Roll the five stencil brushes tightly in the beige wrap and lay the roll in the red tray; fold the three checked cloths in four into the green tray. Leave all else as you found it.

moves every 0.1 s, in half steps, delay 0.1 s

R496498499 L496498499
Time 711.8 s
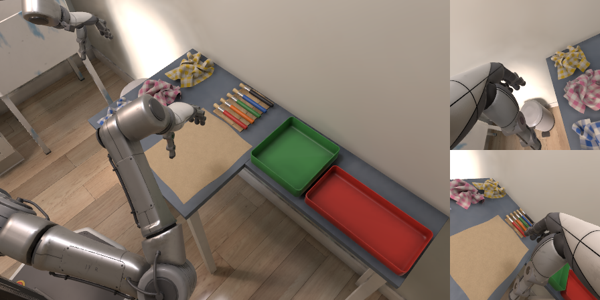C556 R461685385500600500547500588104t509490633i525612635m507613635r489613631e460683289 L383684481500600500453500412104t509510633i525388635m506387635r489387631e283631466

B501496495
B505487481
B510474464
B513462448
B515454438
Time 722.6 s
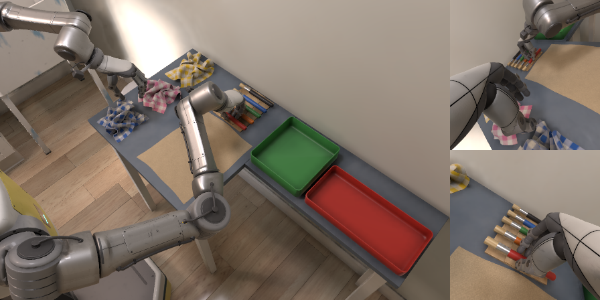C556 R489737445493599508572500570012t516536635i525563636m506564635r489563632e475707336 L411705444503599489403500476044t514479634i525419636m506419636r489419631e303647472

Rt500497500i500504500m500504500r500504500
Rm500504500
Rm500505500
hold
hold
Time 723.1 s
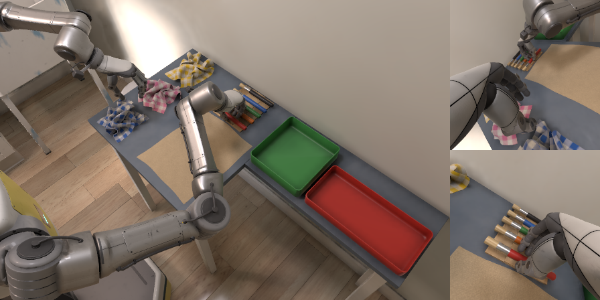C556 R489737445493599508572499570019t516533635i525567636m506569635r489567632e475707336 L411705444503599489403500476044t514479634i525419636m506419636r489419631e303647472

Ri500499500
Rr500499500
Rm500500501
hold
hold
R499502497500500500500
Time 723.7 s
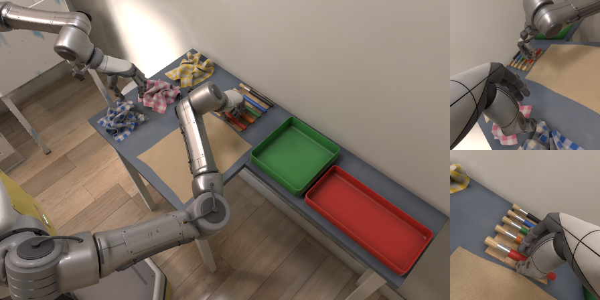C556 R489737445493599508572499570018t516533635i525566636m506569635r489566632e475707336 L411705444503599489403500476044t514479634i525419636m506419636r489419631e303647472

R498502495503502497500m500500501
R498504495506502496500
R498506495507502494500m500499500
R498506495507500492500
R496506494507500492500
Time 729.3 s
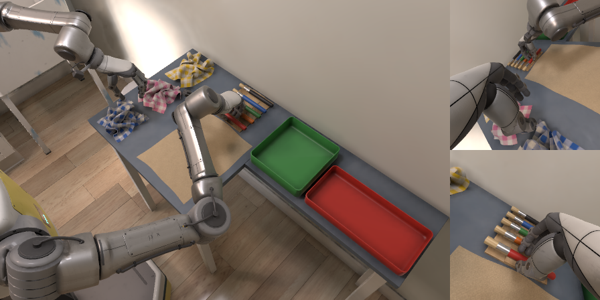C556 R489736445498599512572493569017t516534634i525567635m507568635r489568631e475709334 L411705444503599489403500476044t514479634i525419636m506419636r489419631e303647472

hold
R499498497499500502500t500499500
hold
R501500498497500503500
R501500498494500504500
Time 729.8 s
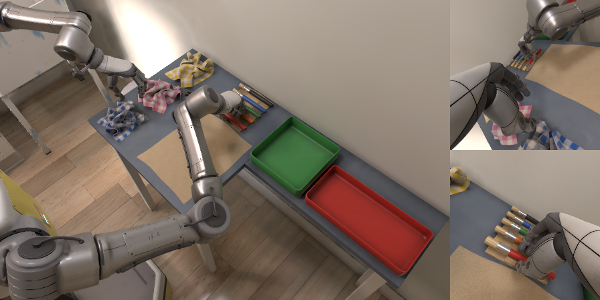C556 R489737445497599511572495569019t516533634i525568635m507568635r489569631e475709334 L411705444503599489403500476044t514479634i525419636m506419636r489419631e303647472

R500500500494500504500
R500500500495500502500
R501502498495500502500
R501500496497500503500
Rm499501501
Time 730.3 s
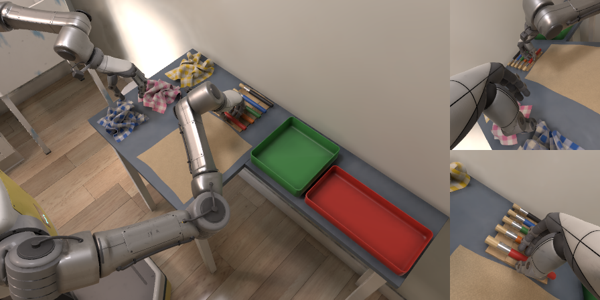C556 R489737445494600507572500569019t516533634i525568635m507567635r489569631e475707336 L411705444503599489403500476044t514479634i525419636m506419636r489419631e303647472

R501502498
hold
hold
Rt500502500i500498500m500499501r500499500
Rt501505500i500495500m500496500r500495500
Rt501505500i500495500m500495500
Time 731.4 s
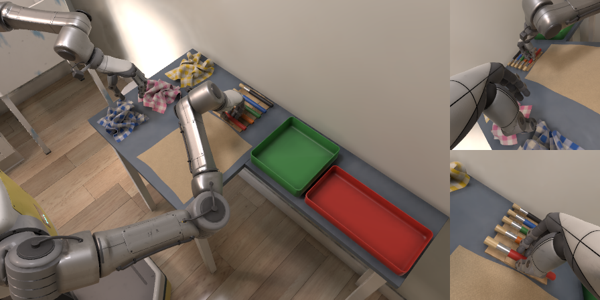C556 R489737445494600507572500569012t516535635i525562636m506563635r489562632e475707337 L411705444503599489403500476044t514479634i525419636m506419636r489419631e303647472

Rt501510497r500498499
Rt501508498r500498499
Rt501508498
Rt501508498
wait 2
R499500497
R499496497
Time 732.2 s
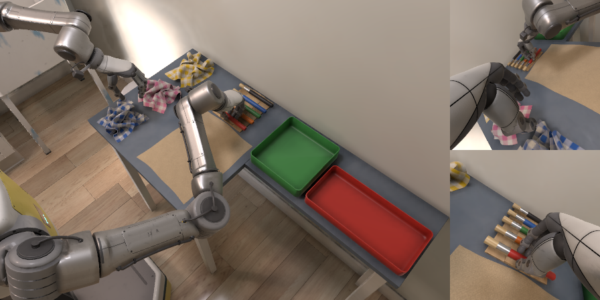C556 R489737445494600506572500569010t516537634i525562635m506563635r489562631e475707336 L411705444503599489403500476044t514479634i525419636m506419636r489419631e303647472

R499492497
R499488497
R499486497t500506498m500497498
R499486497t499503499m500497498
R499486497t500502500i500499500m500499500
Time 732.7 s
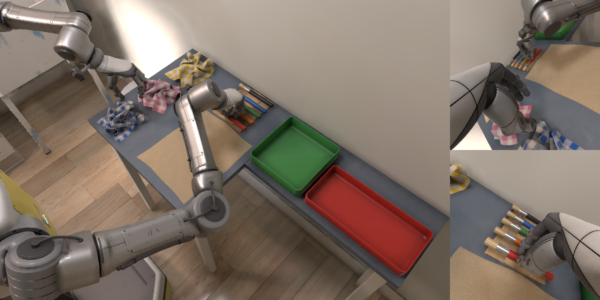C556 R489734445493600506572500569000t518544632i524559634m506560633r489561631e475706337 L411705444503599489403500476044t514479634i525419636m506419636r489419631e303647472

R500488496t500503499i500498499
R500490496t499497502i501500501m500500502r500498501
Rt500499502i501499501m500497501r500496501
Ri500498501m500496501r500496500
Rt500503501i500496501m500495500r500496500
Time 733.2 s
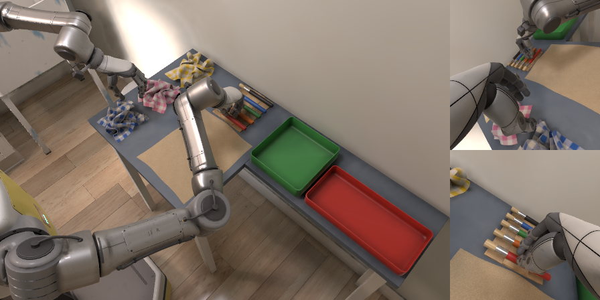C556 R489733445493600506572500569000t517543634i525558635m506558636r489557632e476705337 L411705444503599489403500476044t514479634i525419636m506419636r489419631e303647472

R499496497t500503499i499498499m500499499
R499494497497500497500t501509497i499495498m500497498
R499490497494500493500t501511496i499493497m500496498
R499486497493500491500t501507498i499495499m500497500
R500486496495500492500t500504499i499496499m500499500
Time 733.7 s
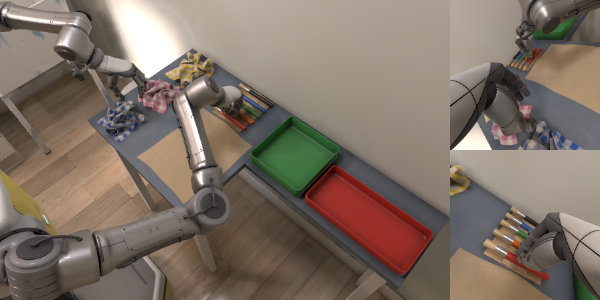C556 R489731445497600503572500569000t518546634i525556636m506555635r489555632e476703338 L411705444503599489403500476044t514479634i525419636m506419636r489419631e303647472

R499488497496500494500t500504499
R500494496497500497500
Rm500499500
hold
Rt501504499i500497499
hold
Rt501503499i500499500
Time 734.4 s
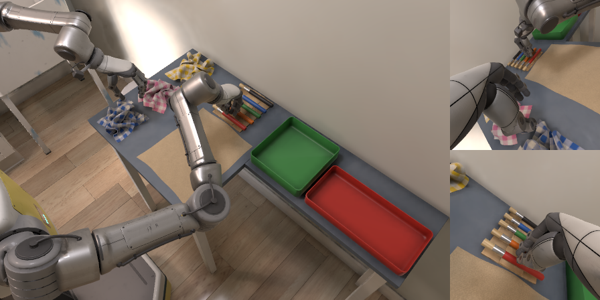C556 R489730444500600501572499569000t518546634i526556636m506555635r489555632e476702339 L411705444503599489403500476044t514479634i525419636m506419636r489419631e303647472

Rt499493501i501510502m500497497r500498498
R501498498t495473503i498530504m499487477r500487485
Rt494463503i496542502m499487459r500482462
Rt493460499i493542497m500497453r501488452
Rt495468496i492527495m501504471r500502458
R499498497t497479496i494515496
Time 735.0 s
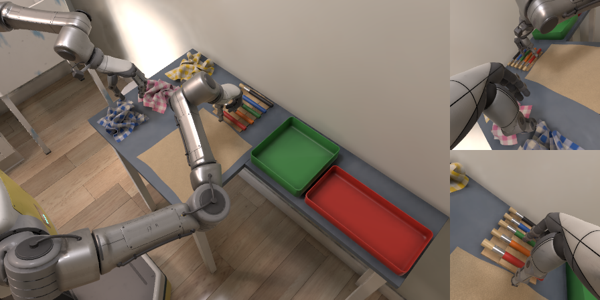C556 R489730444500600501572499569059t510501636i519606637m506545584r489538580e476702339 L411705444503599489403500476044t514479634i525419636m506419636r489419631e303647472

Ri497506498m501502496
Ri499503499r500502498
Rt500502501i500497501
Rt501505501i500493501
Rt501509501i500489501
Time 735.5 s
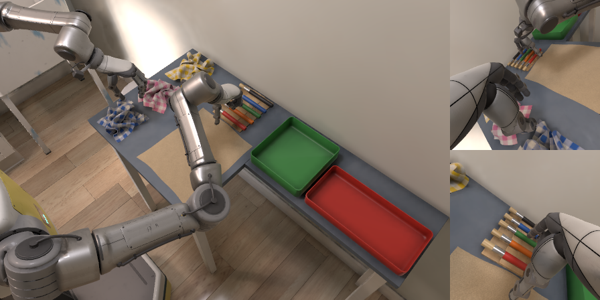C556 R489730444500600501572499569069t509492634i516608636m507547580r489544572e476702339 L411705444503599489403500476044t514479634i525419636m506419636r489419631e303647472

Rt502510500i500489500
Rt502510500i500490499
Rt502509498i500490495
Rt502510495i500490492
Rt503510492i500490490
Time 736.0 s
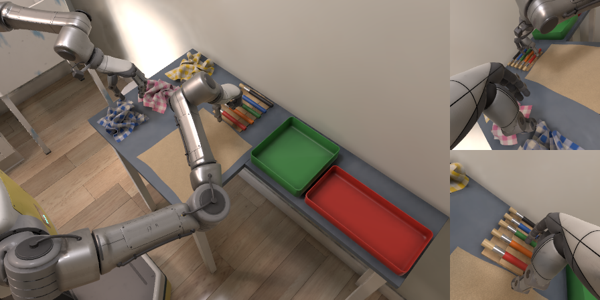C556 R489730444500600501572499569043t512509632i517589631m507547580r489544572e476702339 L411705444503599489403500476044t514479634i525419636m506419636r489419631e303647472

Rt502510490i500491492
Rt502510493i500491496
Rt502510496i501490499
Ri501495500
Rt501505500i501495500
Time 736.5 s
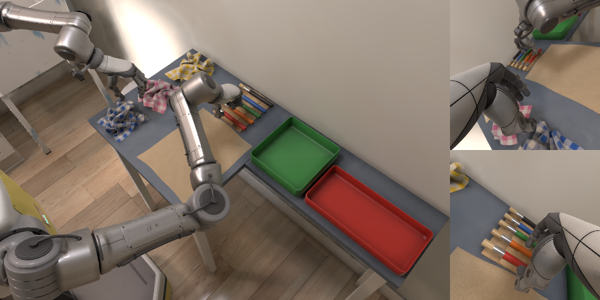C556 R489730444500600501572499569020t515525622i517575624m507547580r489544572e476702339 L411705444503599489403500476044t514479634i525419636m506419636r489419631e303647472

Rt500503500
Rt501504500
Rt499499499i500496499r500500499
Rt500501500i500499500r500499500
hold
Rt500504499i500498499m500500499r500500499
Rt500501500i500501500m500501500r500501500
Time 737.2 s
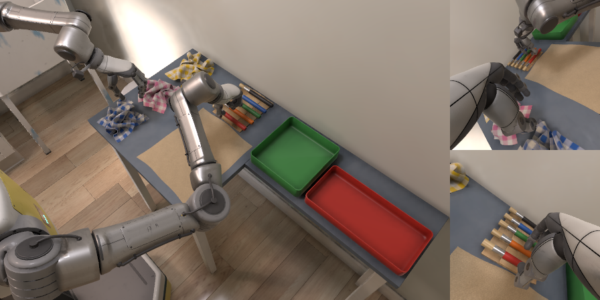C556 R489730444500600501572499569015t516528622i518571624m507547580r489543571e476702339 L411705444503599489403500476044t514479634i525419636m506419636r489419631e303647472

Rt500501500
Rr500500501
Rt500501500
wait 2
Rt500500501i500501501
Rt499495506i499508507
Rt496482512i498522512
Rt494469511i498532510
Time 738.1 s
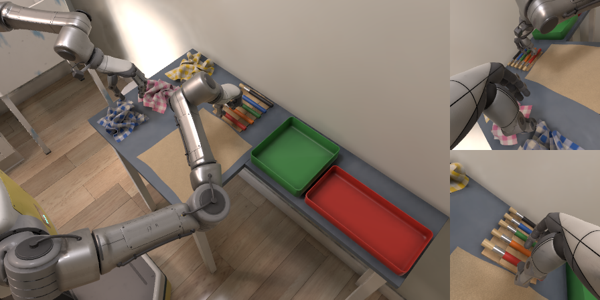C556 R489730444500600501572499569025t515523629i517582632m507547580r489544572e476702339 L411705444503599489403500476044t514479634i525419636m506419636r489419631e303647472

Rt495468505i500527504
hold
Ri501507498
Rt499496499
hold
Rt500499500i500502500
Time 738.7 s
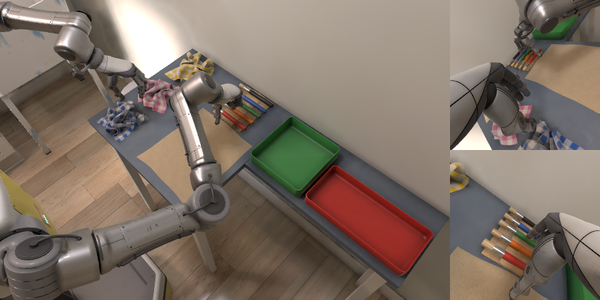C556 R489730444500600501572499569072t509491633i517610635m507547580r489544572e476702339 L411705444503599489403500476044t514479634i525419636m506419636r489419631e303647472

hold
Rt500502500i499499500
R499500497
Ri499496501
R501502498t500503501i500497501
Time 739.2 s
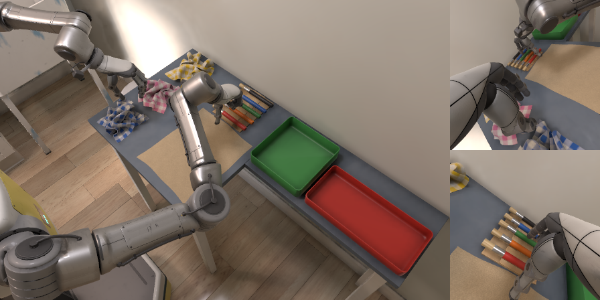C556 R489730444500600501572499569070t509492633i516609635m507547580r489544572e476702339 L411705444503599489403500476044t514479634i525419636m506419636r489419631e303647472

Ri500495501
R499500497501500498500t500502500
R499500497t500503500i500496500
Ri500497499
Rt500503500
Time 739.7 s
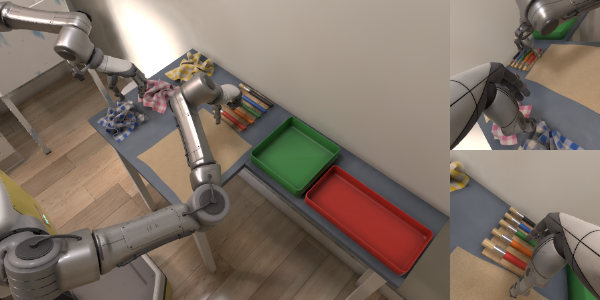C556 R489731445501600501572499569062t510497634i516602635m507547580r489544572e475703339 L411705444503599489403500476044t514479634i525419636m506419636r489419631e303647472

R499500497t500503500i500497500
Rt501505499i500495500
R499502497t500503499
R501500498501500498500t500504500i500495500
R501500496t501505500i500496500
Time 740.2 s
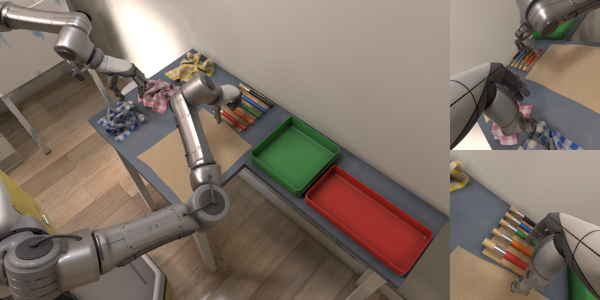C556 R489732445501600501572498569054t511502634i516596635m507547580r489544572e475703339 L411705444503599489403500476044t514479634i525419636m506419636r489419631e303647472

R499500497t501506500i500495500
R499500497502500501500i500496500
R499500497t501505500i500495500
R501500496t501505500
R501500498501500498500t501505500i500495500
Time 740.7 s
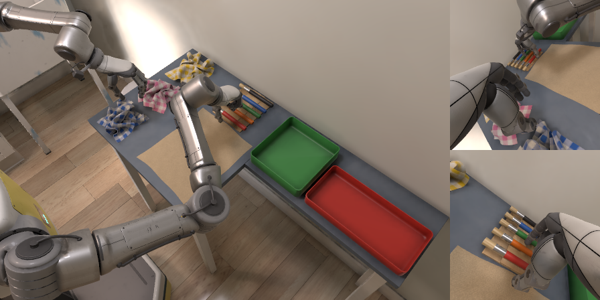C556 R489732445502600502572498569042t512510634i516589635m507547580r489544572e475704339 L411705444503599489403500476044t514479634i525419636m506419636r489419631e303647472

R501500498t500504500
R499500497t500504500i500495500
R499500497i500496500
R499500497t501505500i500495500
Rt500502500i500499500
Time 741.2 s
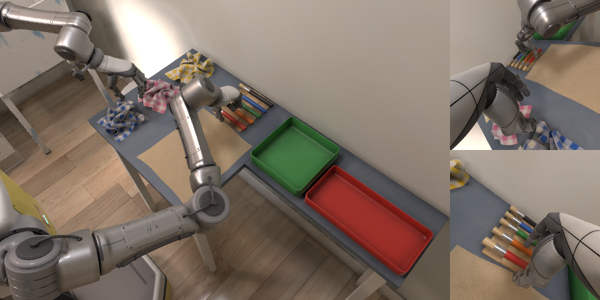C556 R489733445502600502572497569033t513516634i516583635m507547580r489544572e475704339 L411705444503599489403500476044t514479634i525419636m506419636r489419631e303647472

R501500498503500499500t500502500i501495499m500500499r500500499
R501500498t500498500i500499500m500499500
Rt500501500i500496500
R499500497t501505500i500497500m500500501
Rt502509500i500496500r500500501
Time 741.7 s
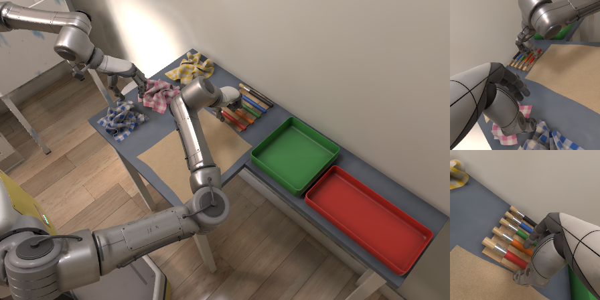C556 R489733445503600503572496569028t513518634i516578635m507547580r489544571e475704338 L411705444503599489403500476044t514479634i525419636m506419636r489419631e303647472

R499500497t502511500i500496500
R499500497t502510500i500496500
R499500497501500498500t501502500i500496500
R501500498t500502500i499496500
Rt500502500i499496500
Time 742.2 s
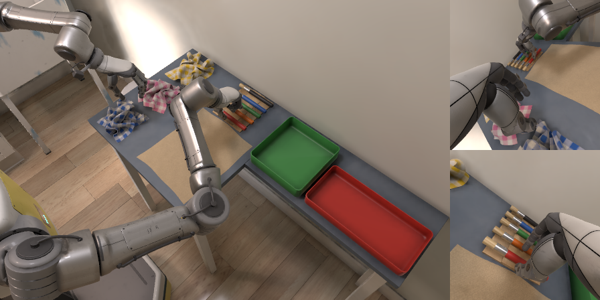C556 R489734445504600503572495569015t515529634i516573635m507547581r489544572e475705338 L411705444503599489403500476044t514479634i525419636m506419636r489419631e303647472

Ri500496500
Rt500503500
Ri501496499m500500499r500500499
Rt500499500i500499500
Ri500501500
Rt500503499i500498499
Rt501508498i501493498m500500497r500500497
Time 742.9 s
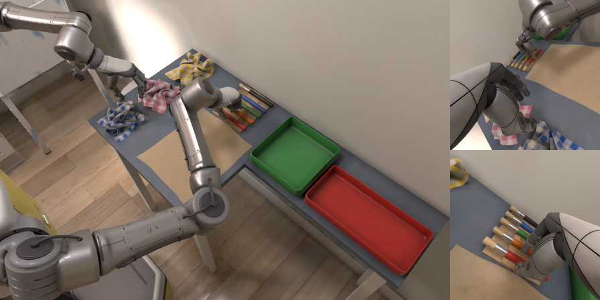C556 R489734445504600503572495569011t515531634i517569635m507547580r489544571e475705338 L411705444503599489403500476044t514479634i525419636m506419636r489419631e303647472

Rt501511497i501490497
Rt500508498m500500496r500500497
Rt499494502i499507502m500500503r500500503
Rt498492503i498508503
Ri499508503m500500502
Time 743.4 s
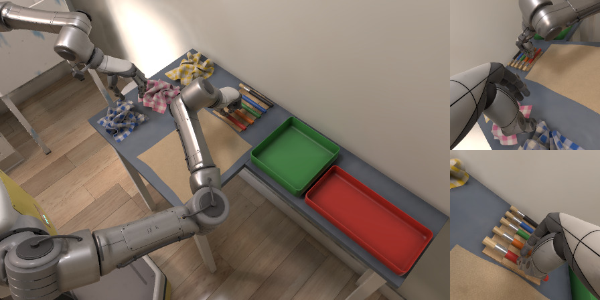C556 R489734445504600503572495569002t516537633i517564634m507547578r489543570e475705338 L411705444503599489403500476044t514479634i525419636m506419636r489419631e303647472

Rm500500501
R499500497i500501500
hold
R499502497
R500504496
